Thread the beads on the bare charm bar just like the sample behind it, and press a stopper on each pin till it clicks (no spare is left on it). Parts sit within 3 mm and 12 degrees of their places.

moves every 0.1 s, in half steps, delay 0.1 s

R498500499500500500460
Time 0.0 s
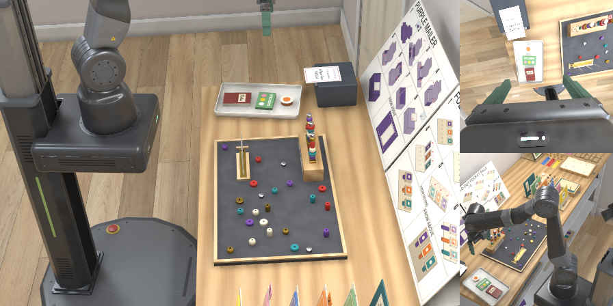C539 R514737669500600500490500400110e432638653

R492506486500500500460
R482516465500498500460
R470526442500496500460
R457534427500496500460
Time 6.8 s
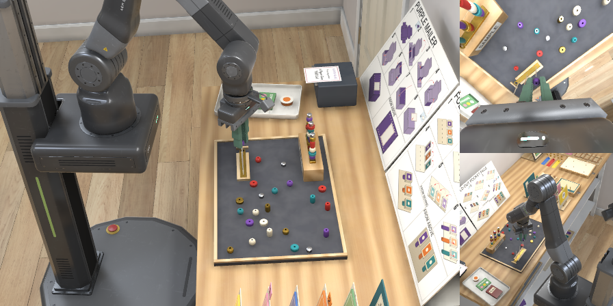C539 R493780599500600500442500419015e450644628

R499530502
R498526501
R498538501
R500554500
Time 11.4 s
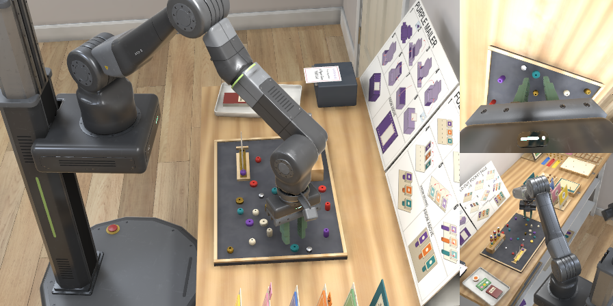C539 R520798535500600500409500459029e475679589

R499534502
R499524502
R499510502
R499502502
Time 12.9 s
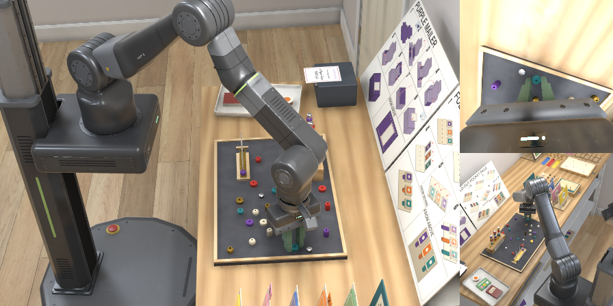C539 R520805535500600500409500458018e477683588

R477446552500478500500
R467452575500470500500
R462464587500466500500
R459470592500466500500
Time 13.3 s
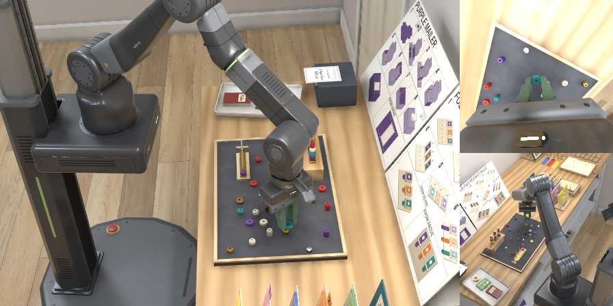C539 R516794545500600500417500444018e472671595

R459472594500466500500
R458472597501466502500
R458470595501466502500
R458470595500466500500
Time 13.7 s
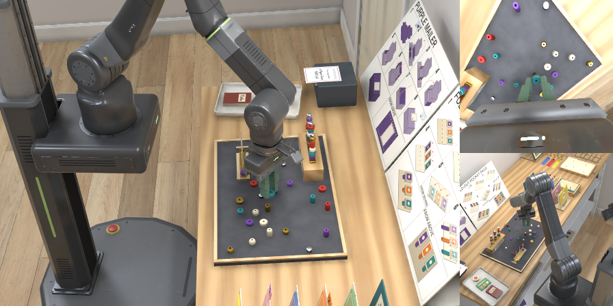C539 R507788565500600500434500425018e464658608

R458472595500466500500
R459472592502466501500
R462474587502466501500
R465478576500472500500
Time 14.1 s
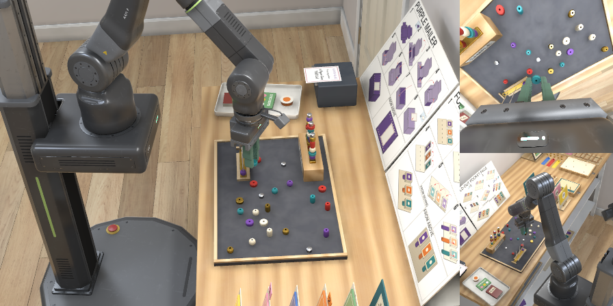C539 R498782586500600500457500410018e455648621

R473482559500480500500
R483488538502486499500
hold
hold
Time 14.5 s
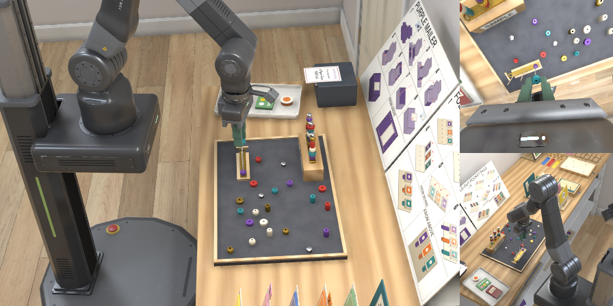C539 R492778599500600500473500404018e448643629

hold
hold
hold
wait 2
R498518501
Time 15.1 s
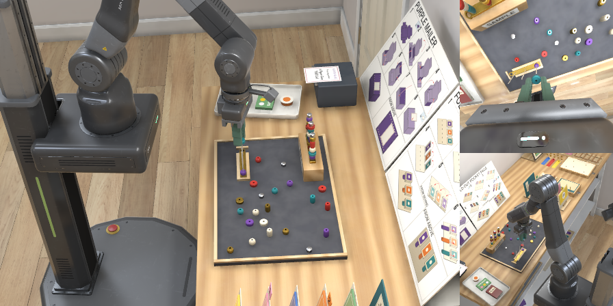C539 R492778599500600500473500404018e448643629

R498536501
R498534501
R498526501
R498530501
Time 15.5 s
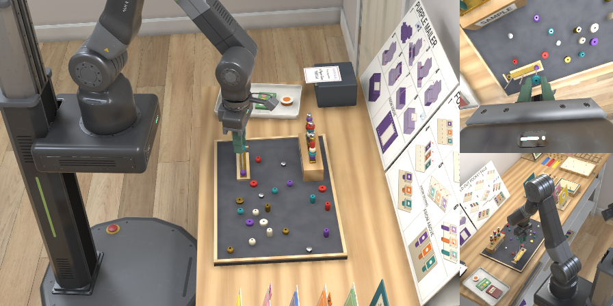C539 R492784599500600500473500404018e453646628

R498540501
R498552501
R498556501
R498548501
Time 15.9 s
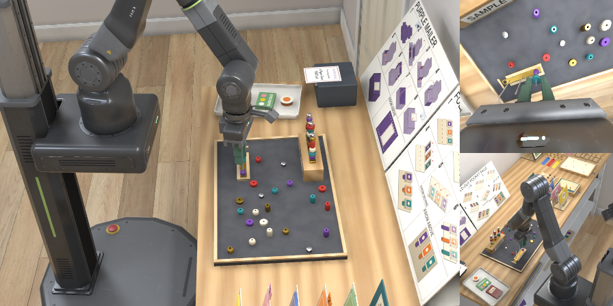C539 R491794599500600500473500404018e461651625

R498532501
R498516501
hold
hold
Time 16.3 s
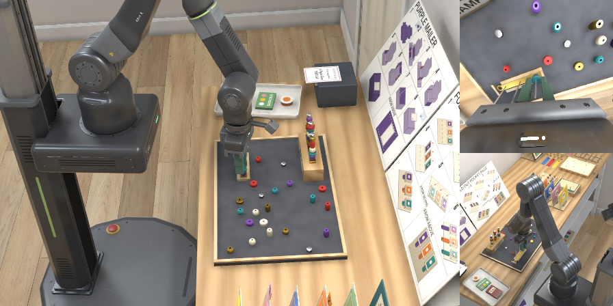C539 R492801599500600500473500404018e467656623

hold
R499498502500500500510
R499498502500500500509
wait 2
R500484500
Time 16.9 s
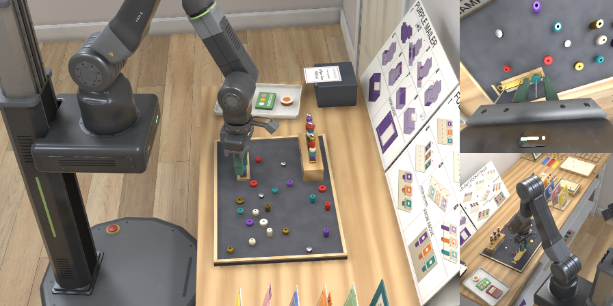C539 R492801599500600500473500404027e467656623

R500454500
R498426501500498500500
R498412499500492500500
R502424485500484500500
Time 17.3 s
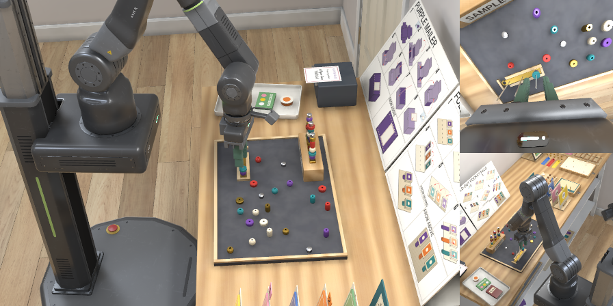C539 R492791599500600500473500404027e460650625

R506454463500476500500
R511488443500470500500
R514518430498466501500
R515536427498462501500
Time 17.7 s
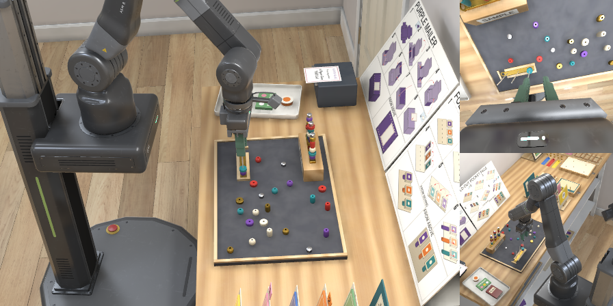C539 R493781591500600501491501400027e452646624

R514544430500462500500
R512548430500462500500
R512548430500462500500
R512542439498464499500
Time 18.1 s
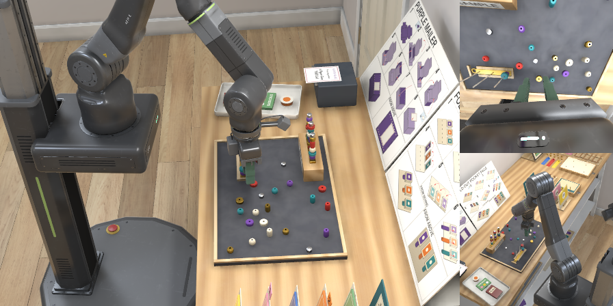C539 R497790575500600501520501402027e461655612

R509536450498470499500
R506522467500482500500
R501508487500492500500
hold
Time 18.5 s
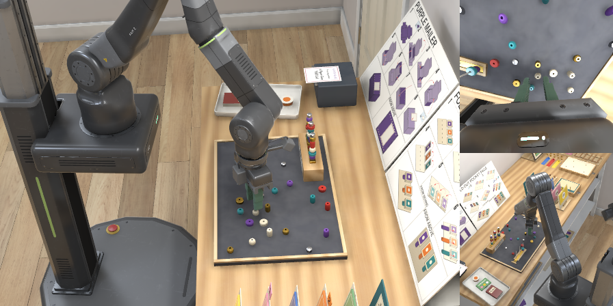C539 R499798564500600501540501409027e467662603

hold
hold
hold
R498516501
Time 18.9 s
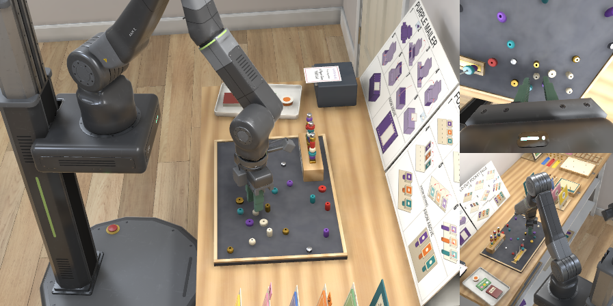C539 R499798563500600500541500409027e467662603

R498532501
R499532502
R499522502
R499512502
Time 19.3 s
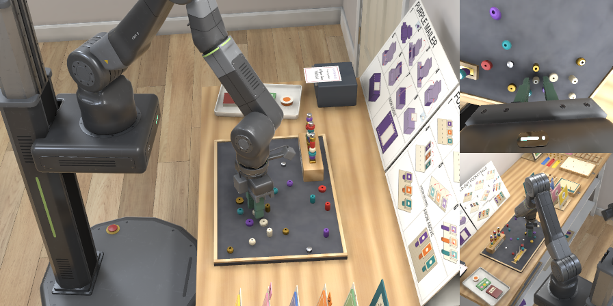C539 R499805563500600500541500409027e470666601

hold
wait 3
R498498501500500500473
hold
hold
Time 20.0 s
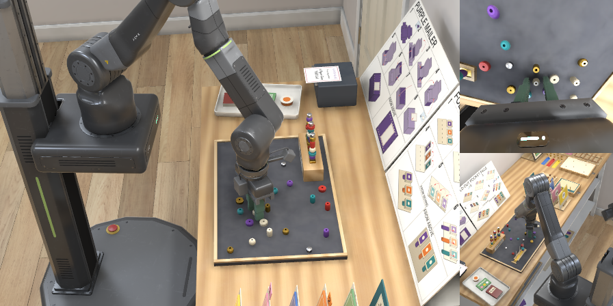C539 R499806563500600500541500409027e471667600

hold
hold
hold
R499494502
R498472507500504500500
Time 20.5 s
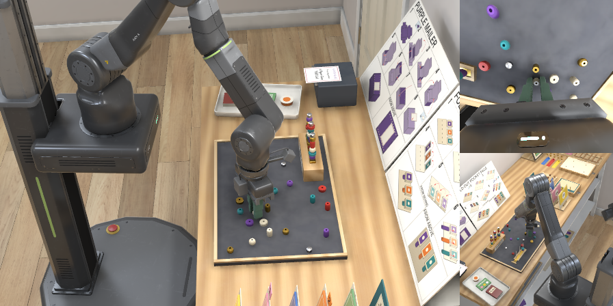C539 R499806563500600500541501409014e471667600

R495450514500508500500
R492438539500514500500
R488436570500520500500
R483442590500524500500
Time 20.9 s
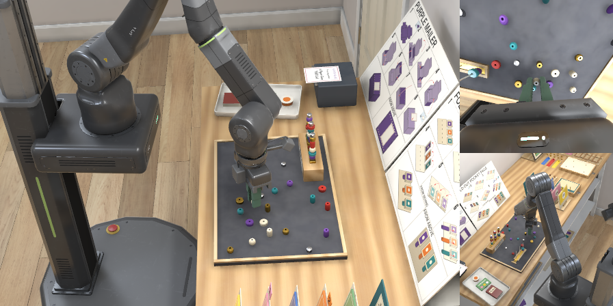C539 R499797567500600500535501406014e466660606

R482452594500524500500
R482456594500524500500
R483458588500522500500
R484466571500518500500
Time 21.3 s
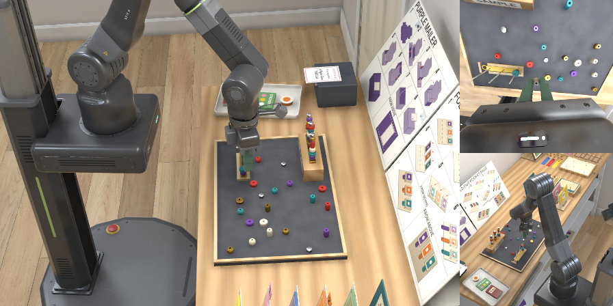C539 R495785587500600500518500402014e456649621

R489476551502512499500
R495488526502506499500
R498496509
hold
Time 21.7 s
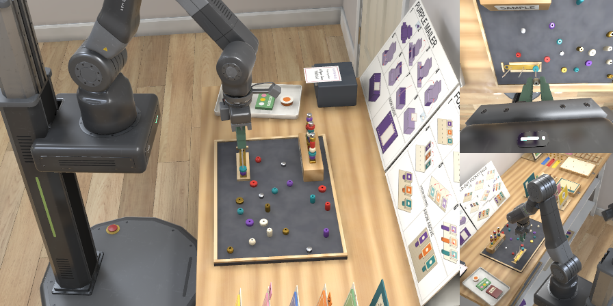C539 R493780599500600500508500400014e450645628

hold
R498514501
R498530501
R498532501
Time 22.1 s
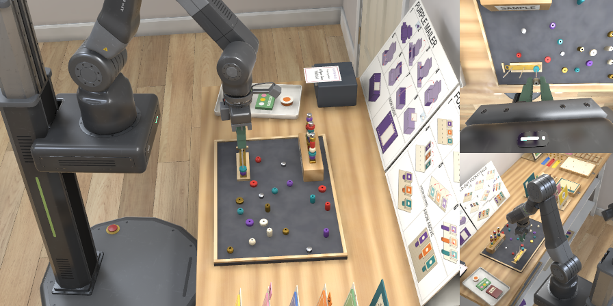C539 R493781599500600500508500400014e451645628

R498530501
R498542501
R498556501
R498552501
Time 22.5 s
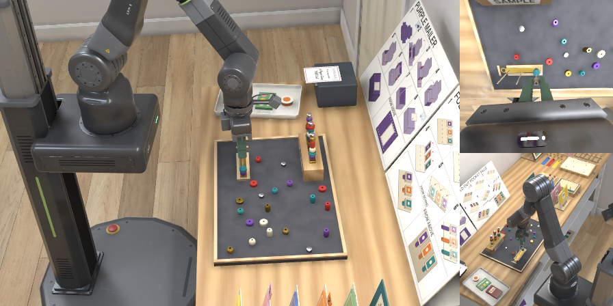C539 R493789599500600500508500400014e458649626

R498538501
R498520501
hold
hold
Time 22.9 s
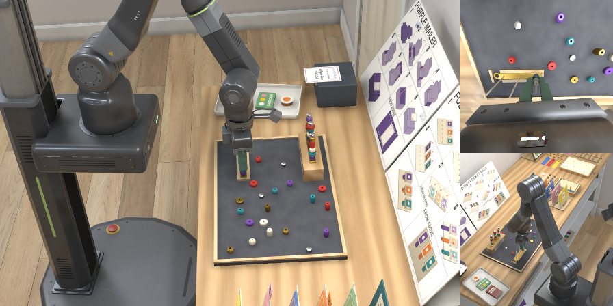C539 R493798599500600500508500400014e466655624

hold
R498498501500500500510
R498498501500500500509
hold
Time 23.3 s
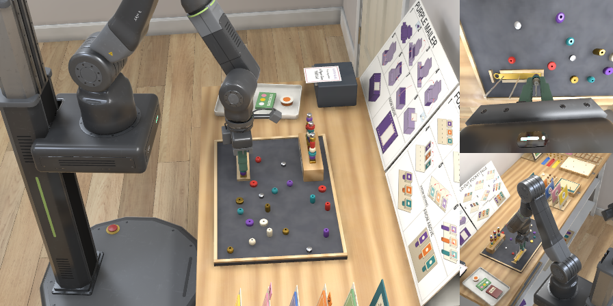C539 R493798599500600500508500400014e466655624

hold
hold
hold
R499484502
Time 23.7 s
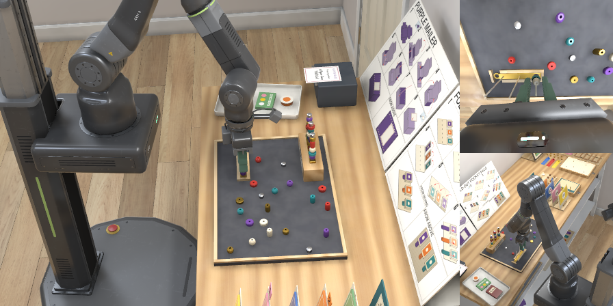C539 R493798599500600500508500400023e466654624

R499456502
R500436500
R501428498
R517444487
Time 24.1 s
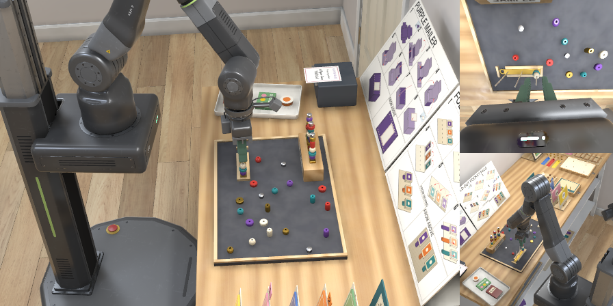C539 R493788599500600500508500400023e459650626

R542474470
R564502455
R579520447
R584530444
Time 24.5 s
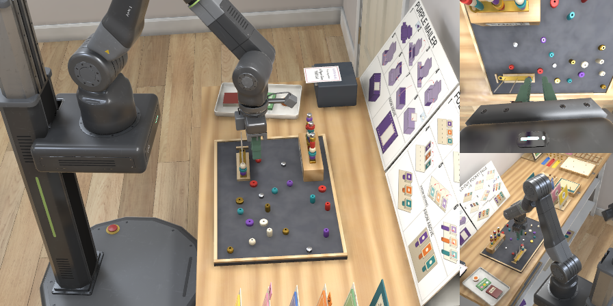C539 R504784591500600500508500400023e458649624

R584532442
R584532442
R584530442
R582530442
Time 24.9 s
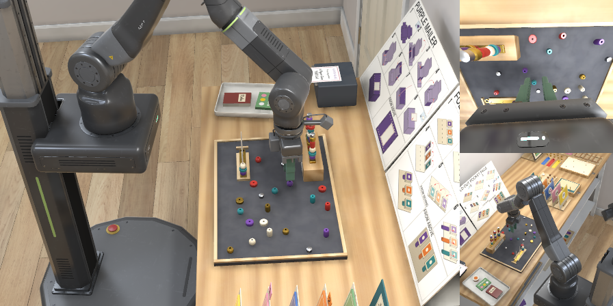C539 R523791578500600500508500400023e472661616

R578528445
R568524454
R553518465
R532510479
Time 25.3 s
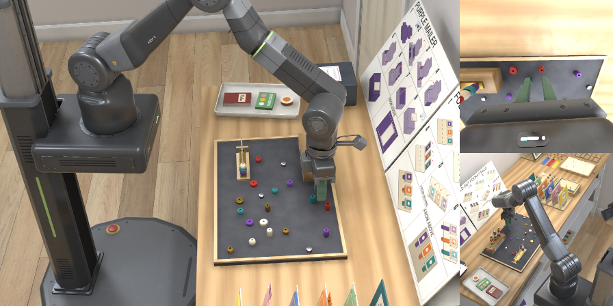C539 R539797567500600500508500400023e483675609

R512504492
hold
hold
hold
hold
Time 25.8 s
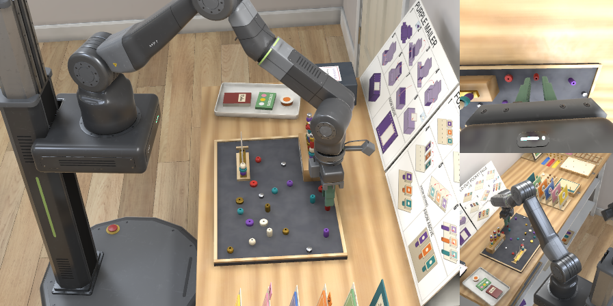C539 R542799565500600500508500400023e486679607

R498512501
R498526501
R498528501
R499520502
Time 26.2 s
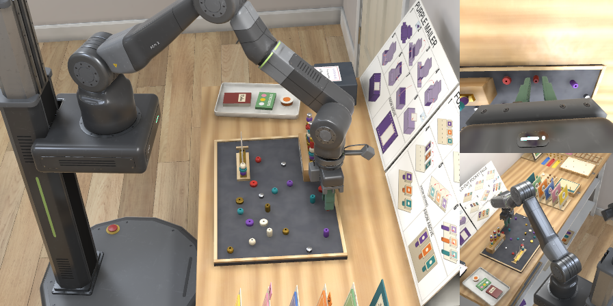C539 R542802565500600500508500400023e487681606

R499510502
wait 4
R498498501500500500477
hold
hold
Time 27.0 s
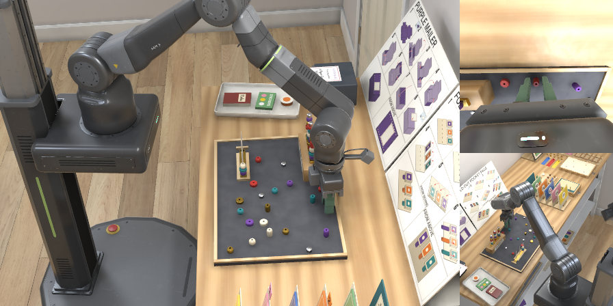C539 R542805565500600500508500400023e488683606

R499498502
hold
hold
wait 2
R498494501
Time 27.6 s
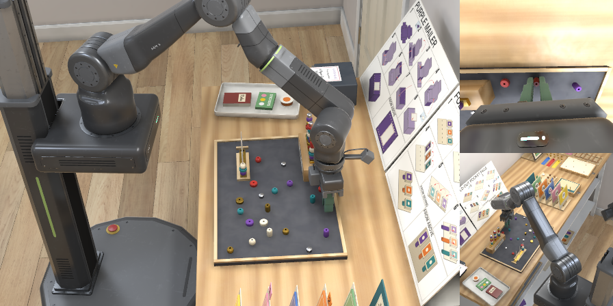C539 R542805565500600500508500400012e488683606

R495474504
R488452509
R465444524
R441448541
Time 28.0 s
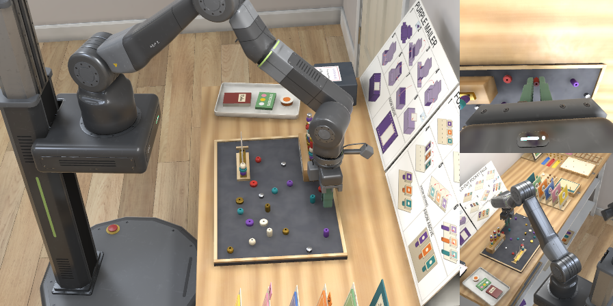C539 R541799565500600500508500400012e486679607

R426456554
R416466558
R415470559
R415470561
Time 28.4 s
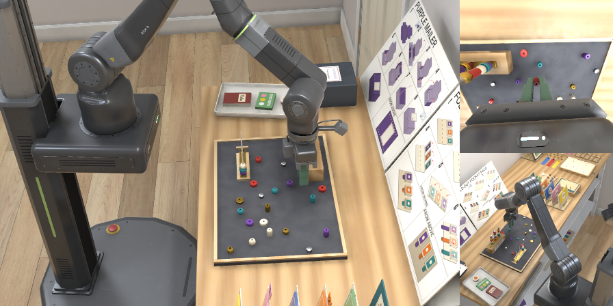C539 R526790576501600500508500400012e474664614

R415470561
R415472559
R416472558
R422474555
